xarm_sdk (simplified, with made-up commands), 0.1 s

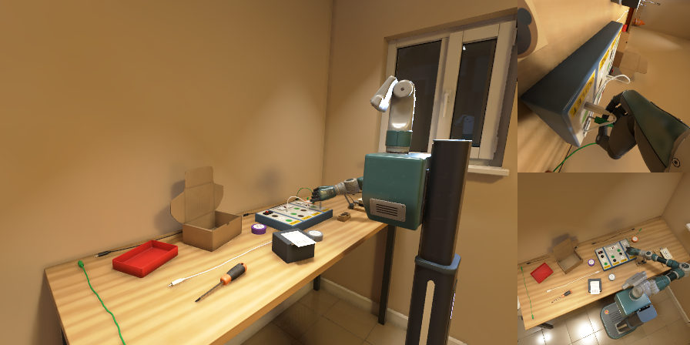R 527 -270 82, 90 -7 -43, 8 100 2, 1, tips 17 36 106, 19 57 108, 6 45 62, -10 44 55, -23 42 51. Base. Camera -202 918 453, 68 -71 -16, -72 -70 2
arm.set_servo_cartesian([526.5, -269.9, 82.2, 177.3, 64.6, 172.8])
arm.set_gripper_position(6)
arm.move_thumb(17.5, 35.6, 106.2)
arm.move_index(19.0, 57.4, 108.4)
arm.move_middle(6.2, 45.2, 61.8)
arm.move_ring(-10.3, 43.6, 55.0)
arm.move_little(-22.7, 41.5, 50.8)
base.move(0.0, 0.0, 0.0)

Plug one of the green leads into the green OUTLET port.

arm.set_servo_cartesian([526.8, -269.5, 76.2, 177.2, 64.7, 172.7])
arm.set_gripper_position(0)
arm.move_thumb(18.5, 43.9, 101.9)
arm.move_index(20.4, 48.4, 103.2)
arm.move_middle(6.2, 45.2, 61.7)
arm.move_ring(-10.4, 43.7, 54.8)
arm.move_little(-22.3, 41.5, 51.1)
